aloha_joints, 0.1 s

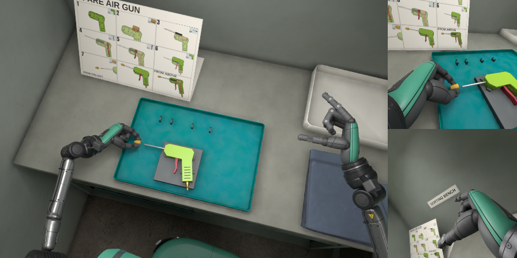R joints 31 48 -27 110 -92 11 -142, 558 -100 361, 26 96 -11, 90 -20 38, 72, tips 15 -12 123, 15 105 124, 6 43 75, -10 40 69, -21 39 62. L joints -12 42 18 91 92 -55 -6, 437 386 39, 10 -69 -72, -99 -14 0, 1, tips 16 -37 124, 16 -60 125, 7 -45 62, -10 -43 56, -22 -42 51. Torso joints 327. Camera 159 75 1087, 35 12 -93, 33 -94 0
[-0.205, 0.738, 0.314, 1.581, 1.605, -0.963, -0.104, 0.01, 0.016, -0.037, 0.124, 0.016, -0.060, 0.125, 0.007, -0.045, 0.062, -0.010, -0.043, 0.056, -0.022, -0.042, 0.051, 0.541, 0.839, -0.478, 1.920, -1.604, 0.198, -2.470, 0.75, 0.015, -0.012, 0.123, 0.015, 0.105, 0.124, 0.006, 0.043, 0.075, -0.010, 0.040, 0.069, -0.021, 0.039, 0.062, 0.327]

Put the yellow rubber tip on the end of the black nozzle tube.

[-0.205, 0.738, 0.314, 1.581, 1.605, -0.962, -0.104, 0.00, 0.018, -0.049, 0.120, 0.018, -0.048, 0.121, 0.007, -0.044, 0.063, -0.010, -0.043, 0.056, -0.021, -0.042, 0.051, 0.541, 0.839, -0.478, 1.920, -1.603, 0.198, -2.471, 0.75, 0.015, -0.012, 0.123, 0.015, 0.106, 0.124, 0.006, 0.043, 0.074, -0.010, 0.040, 0.067, -0.021, 0.039, 0.060, 0.327]
